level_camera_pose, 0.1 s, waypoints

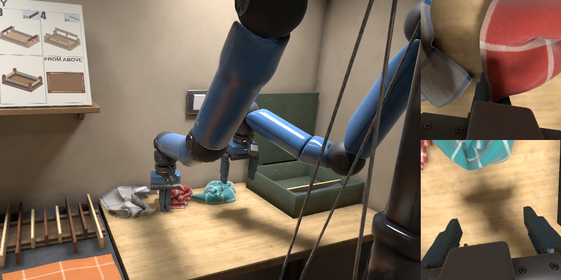R 113 416 1092, -4 100 8, 89 0 46, 94. L -124 536 1088, 0 100 0, 98 0 21, 7. Base. Camera 549, 1 26 97, 100 -5 0
R528604523496600508589500546094 L469634522500600500598500521007 B500500500

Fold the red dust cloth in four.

L470631519500600500598500521008
